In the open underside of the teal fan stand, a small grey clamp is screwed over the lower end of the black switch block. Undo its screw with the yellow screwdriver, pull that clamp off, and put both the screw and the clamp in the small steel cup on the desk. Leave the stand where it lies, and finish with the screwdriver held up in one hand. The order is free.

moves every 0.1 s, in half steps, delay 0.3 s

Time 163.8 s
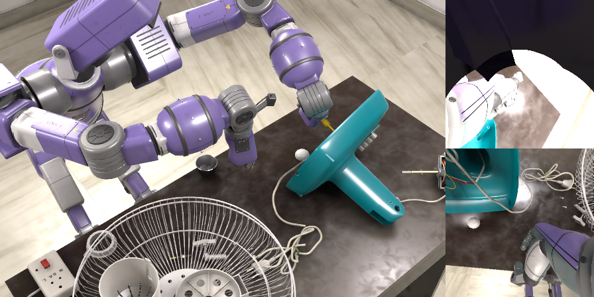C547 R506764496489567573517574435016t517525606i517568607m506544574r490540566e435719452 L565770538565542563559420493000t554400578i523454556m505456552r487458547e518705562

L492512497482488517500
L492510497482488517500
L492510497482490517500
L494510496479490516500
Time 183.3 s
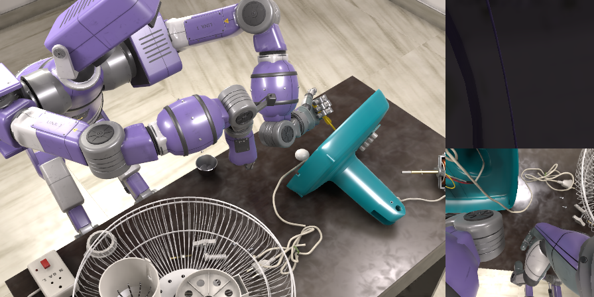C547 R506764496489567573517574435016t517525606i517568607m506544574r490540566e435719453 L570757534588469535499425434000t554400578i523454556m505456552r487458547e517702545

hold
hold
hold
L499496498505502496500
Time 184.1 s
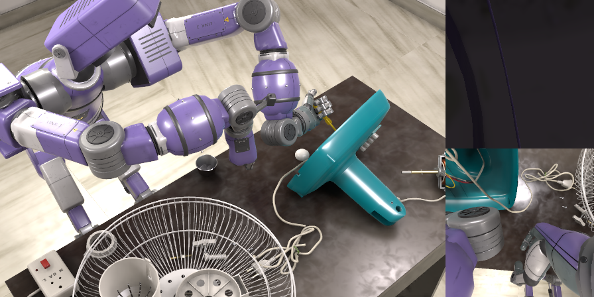C547 R506764495489567573517574435016t517525606i517568607m506544574r490540566e435719453 L570757533588468534498425434000t554400578i523454556m505456552r487458547e517702545

L503502501497498503500
L500500500500500500500
L501496497505502496500
L501498497503500497500
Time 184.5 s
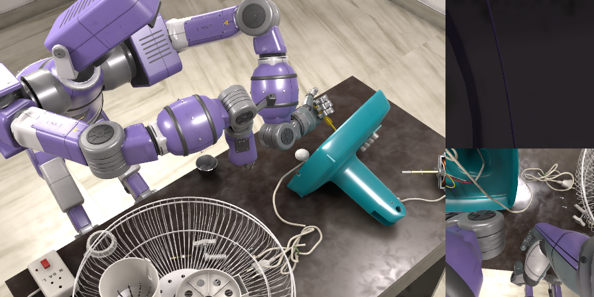C547 R506764496489567573517574435016t517525606i517568607m506544574r490540566e435719453 L570756533588466533497427432000t554400578i523454556m505456552r487458547e517702544

L500502500496498502500
hold
hold
L502498499504500498500
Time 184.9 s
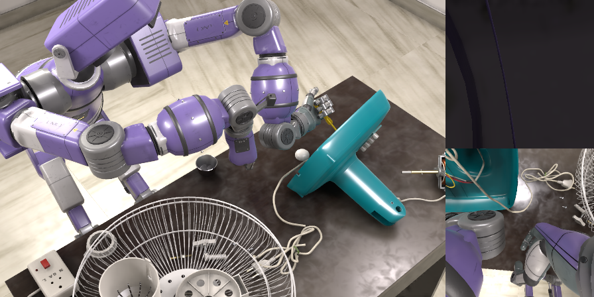C547 R506764495489567573517574435016t517525606i517568607m506544574r490540566e435719453 L570756533588464532495428431000t554400578i523454556m505456552r487458547e517702543

L501496497505502496500
L500494496507504492500
L500494496509504491500
L500494496509504491500
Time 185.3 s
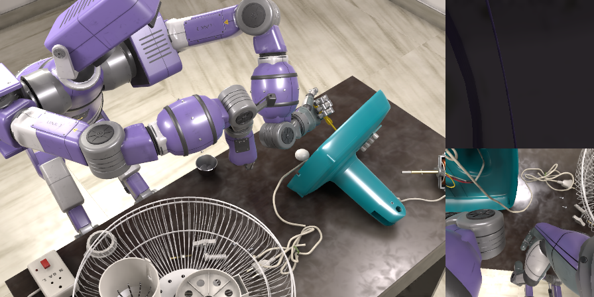C547 R506764496489567573517574435016t517525606i517568607m506544574r490540566e435719453 L570755533588464532495428431000t554400578i523454556m505456552r487458547e517702543

L500496496507504492500
hold
L500500500
L500500500502500499500
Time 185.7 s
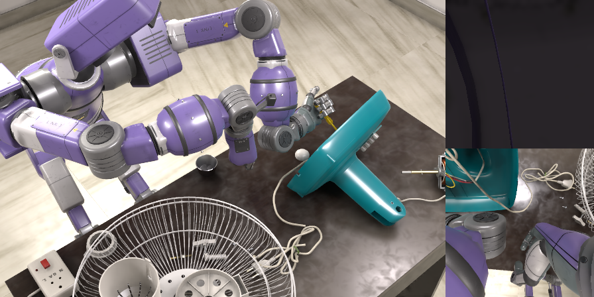C547 R506764495489567573517574435016t517525606i517568607m506544574r490540566e435719453 L570754531586457526489433427000t554400578i523454556m505456552r487458547e517703540

L500498500503502497500
hold
L500502500500500500500
hold
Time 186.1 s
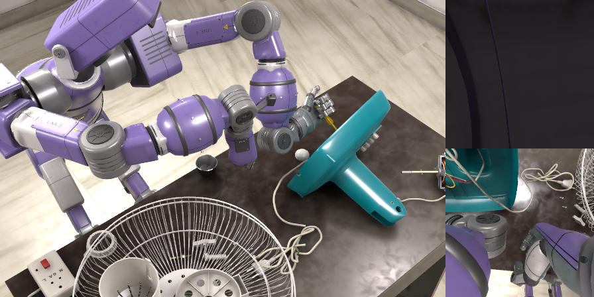C547 R506764496489567573517574435016t517525606i517568607m506544574r490540566e435719453 L570754531586455525487434426000t554400578i523454556m505456552r487458547e517703540

hold
hold
L502504504493496508500
L503510507484490518500
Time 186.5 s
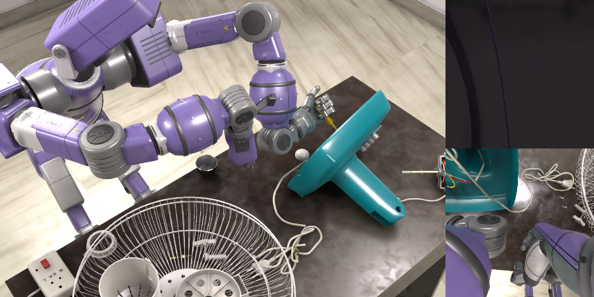C547 R506764495489567573517574435016t517525606i517568607m506544574r490540566e435719453 L570754531586455524486435426000t554400578i523454556m505456552r487458547e517703539

L504516514475484527500
L503522516466480531500
L500524515463478535500
L497524512463478535500
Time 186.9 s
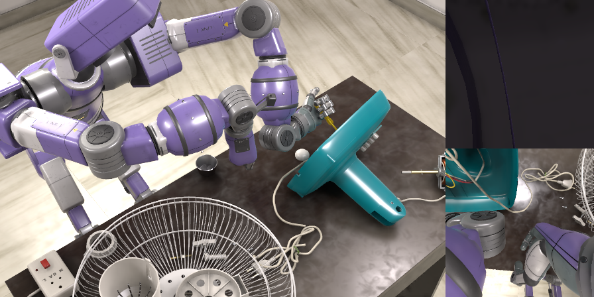C547 R506764495489567573517574435016t517525606i517568607m506544574r490540566e435719452 L571757534588471537503424435000t554400578i523454556m505456552r487458547e517702544

L496524511465478534500
L493524508465478534500
L490524507463476535500
L489524505463476535500
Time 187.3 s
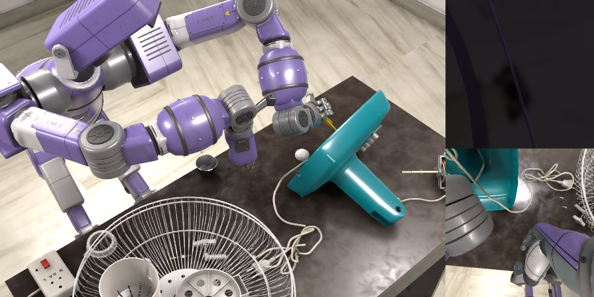C547 R506764495489567573517574435016t517525606i517568607m506544574r490540566e435719452 L570763537585502553529414457000t554400578i523454556m505456552r487458547e518702554

L487522501464476537500
L487522500464476537500
L486522498463478535500
L485520496462478533500
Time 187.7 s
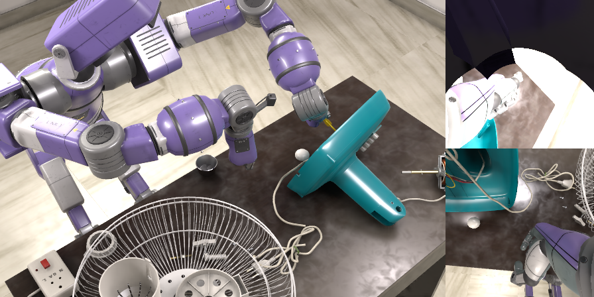C547 R506764496490567573517574435016t517525606i517568607m506544574r490540566e435719452 L567769538569538561556418488000t554400578i523454556m505456552r487458547e518705562

L484518494462478533500
L483518492461478536500e502528523
L482516491463480535500e501530522
L482516489461478534500
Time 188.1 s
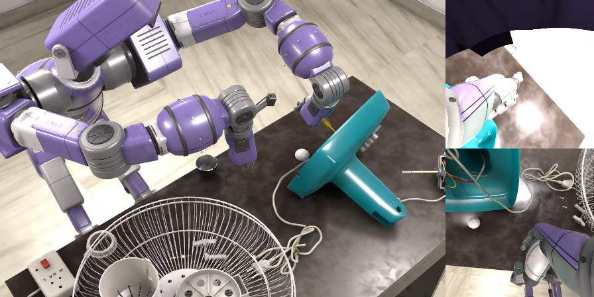C547 R506764495490567573517574435016t517525606i517568607m506544574r490540566e435719452 L562776537542573554576439523000t554400578i523454556m505456552r487458548e518709567

L483512486462478533500
L482510484461478534500
L482508484461478534500
L481504482461476534500
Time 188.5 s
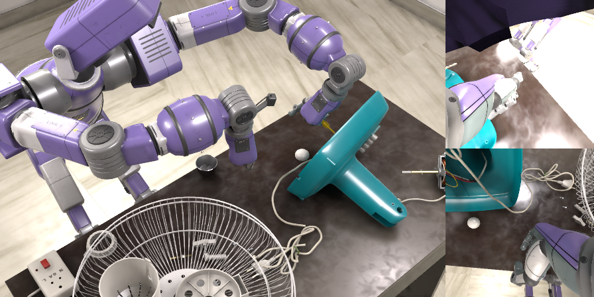C547 R506764496490567573517574435016t517525606i517568607m506544574r490540566e435719452 L557780533514592536582469548000t554400578i523454556m505456552r487458548e519715570

L480500481463476535500
L480496481464476537500
L484492479464476537500
L484490481462476537500
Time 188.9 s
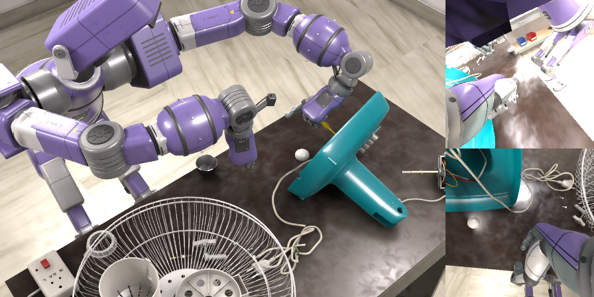C547 R506764495490567573517574435016t517525606i517568607m506544574r490540566e435719452 L551781528485598510576505565000t554400578i523454556m505456552r488458548e519720572

L486486480464476537500
L486486480464474537500
L488482479464472537500
L491480480462472537500
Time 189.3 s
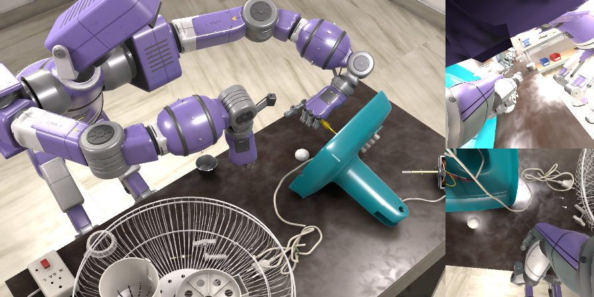C547 R506764495489567573517574435016t517525606i517568607m506544574r490540566e435719452 L547778523459589481557541571000t554400578i523454556m505456552r488458548e520725572

L493478479464474537500
L495476480465472538500
L498474481467472537500
L501474482470472536500
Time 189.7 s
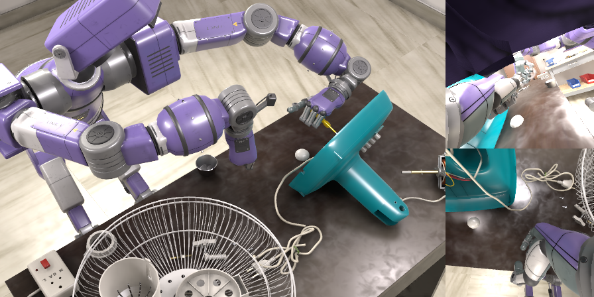C547 R506764495489567573517574435016t517525606i517568607m506544574r490540566e435719452 L545774518445570455532568566000t554400578i523454556m505456552r488458548e519731574

L502476486476476529500
L503482492482482524500
L503490497490490511500
hold
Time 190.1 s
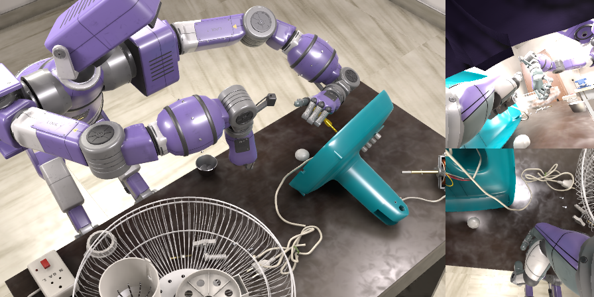C547 R506764495489567573517574435016t517525606i517568607m506544574r490540566e435719452 L545767513441543432501585553000t554400578i523454556m505456552r488458548e517734579

hold
L500500500500498500500
hold
hold
L499502503506506495500
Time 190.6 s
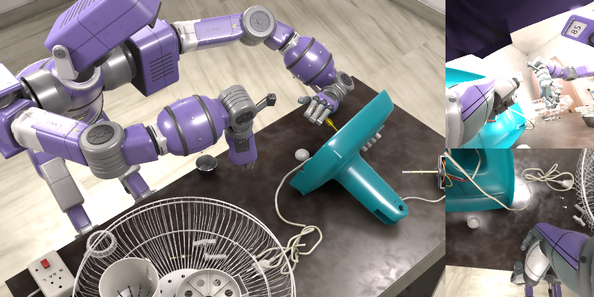C547 R506764495489567573517574435016t517525606i517568607m506544574r490540566e435719452 L545766512441537428493587549000t554400578i523454556m505456552r487458547e517734580

L498504505513510490500
L498504505516512488500
L499504507516512488500
L499502507515512489500
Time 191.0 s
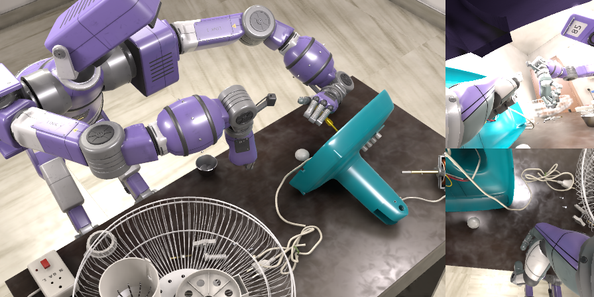C547 R506764495489567573517574435016t517525606i517568607m506544574r490540566e435719452 L545767513440542432498585553000t554400578i523454556m505456552r487458547e517733579

L499502507515512489500
L496500506509508491500
L494496505
L491496509503502497500
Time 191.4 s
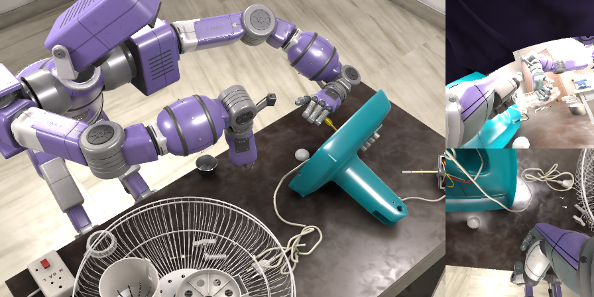C547 R506764495489567573517574435016t517525606i517568607m506544574r490540566e435719452 L544768515438554443510578562000t554400578i523454556m505456552r487458547e518732577

L492500512506506493500
L498512519518518476500
L502524523532532459500
L510534531546544441500
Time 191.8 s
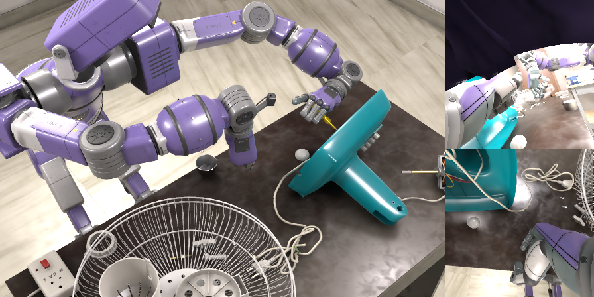C547 R506764495489567573517574435016t517525606i517568607m506544574r490540566e435719452 L543768517439558446515575564000t554400578i523454556m505456552r487458547e517731580

L519538542556552426500
L529532544563552418500
L535522543567550416500
L539504537570548423500e496460495
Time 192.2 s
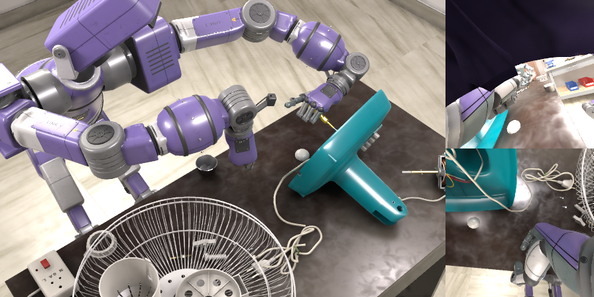C547 R506764495489567573517574435016t517525606i517568607m506544574r490540566e435719453 L545776525459590485559539571000t554400578i523454556m505456552r487458547e518724575

L541488532576546425500e497456484
L540474524576544427500e501452469
L537466518576544427500e498450463
L534464511576544427500e499454454
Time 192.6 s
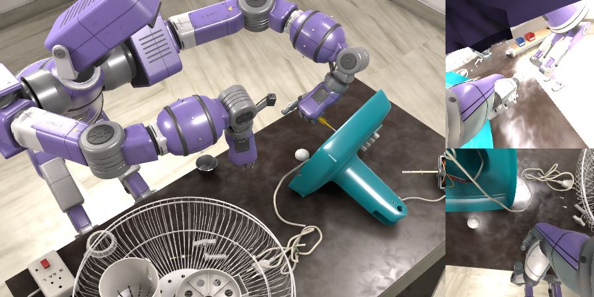C547 R506764496489567573517574435016t517525606i517568607m506544574r490540566e435719452 L554778534511594533582473550000t554400578i523454556m505456552r487458547e518715574

L531462505575546424500e500460447
L524460495571546421500e500466438
L518464487566544423500e501476427
L512470483559540433500e502488420
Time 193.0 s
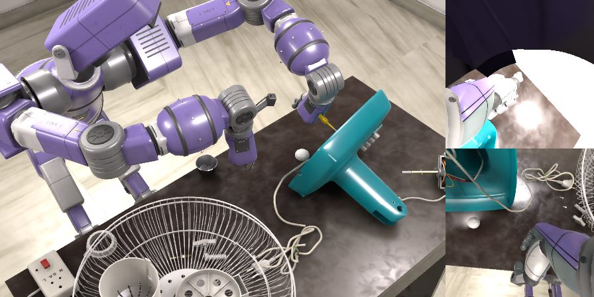C547 R506764495489567573517574435016t517525606i517568607m506544574r490540566e435719453 L565769539567543560558419493000t554400578i523454556m505456552r487458547e517705565

L505474482551532443500e503502426
L500482485537524456500e503510439
L497490488526516470500
L497494495513508485500
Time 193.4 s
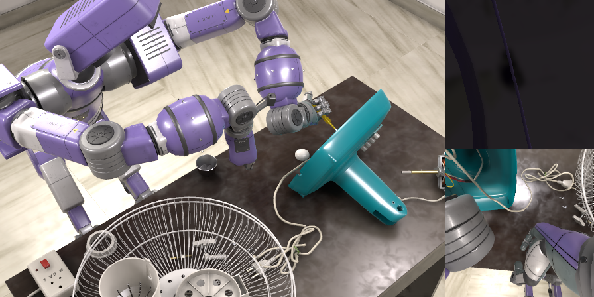C547 R506764495489567573517574435016t517525606i517568607m506544574r490540566e435719453 L570758535588470537497420440000t554400578i523454556m505456552r487458547e518702549

hold
hold
hold
hold
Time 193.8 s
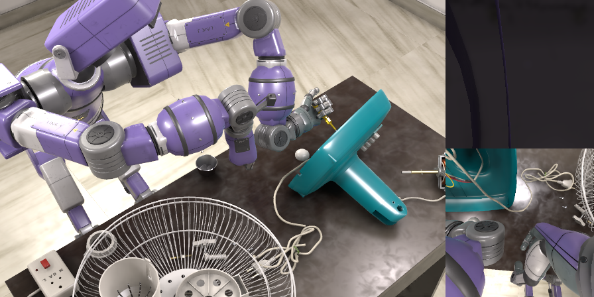C547 R506764495489567573517574435016t517525606i517568607m506544574r490540566e435719452 L569755533585454525481429432000t554400578i523454556m505456552r487458547e518704544

R501502497497500499500 L503502501497492512500
R504502494495498498500 L505504502493484523500
R506502493495498498500 L505502502495488518500
R506502493497500497500 L504502500
R502502495497500497500
